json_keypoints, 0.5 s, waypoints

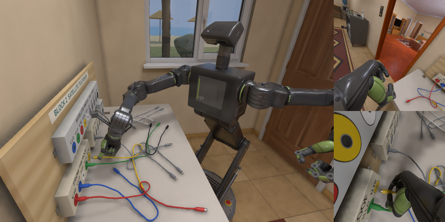R 647 -147 58, 67 9 -74, -48 -70 -52, 1, tips 14 34 106, 19 56 108, 7 46 62, -10 43 56, -22 42 51. L 348 447 262, 53 -63 -57, -76 -65 0, 10, tips 17 -29 106, 17 -65 107, 6 -43 74, -10 -40 66, -21 -39 60. Base. Camera 819 439 574, -62 -64 -45, -73 68 3
{"right": {"points": [567.2, -158.0, 147.1, 652.2, -139.3, 63.7, 641.9, -154.3, 52.6], "thumb": [13.8, 34.3, 106.4], "index": [18.6, 55.8, 107.8], "middle": [6.7, 45.5, 62.1], "ring": [-10.5, 43.2, 55.6], "little": [-21.8, 41.9, 50.7]}, "left": {"points": [284.2, 521.7, 330.7, 336.5, 436.8, 262.2, 359.3, 456.2, 262.1], "thumb": [17.5, -29.4, 106.4], "index": [17.5, -65.2, 107.5], "middle": [6.2, -43.2, 74.4], "ring": [-9.8, -39.9, 65.6], "little": [-21.4, -39.3, 59.6]}, "base": [0.0, 0.0, 0.000]}

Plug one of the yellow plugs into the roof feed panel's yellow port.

{"right": {"points": [571.3, -161.3, 148.0, 657.4, -149.4, 64.6, 646.3, -162.3, 53.7], "thumb": [15.8, 43.1, 102.3], "index": [20.4, 45.9, 102.2], "middle": [6.8, 45.6, 62.1], "ring": [-10.6, 43.3, 55.3], "little": [-21.3, 41.9, 50.9]}, "left": {"points": [284.1, 521.7, 330.7, 336.5, 436.9, 262.2, 359.1, 456.1, 262.2], "thumb": [17.4, -29.5, 106.4], "index": [17.4, -64.9, 107.4], "middle": [6.3, -43.4, 74.7], "ring": [-9.9, -39.8, 65.6], "little": [-20.7, -39.5, 58.9]}}
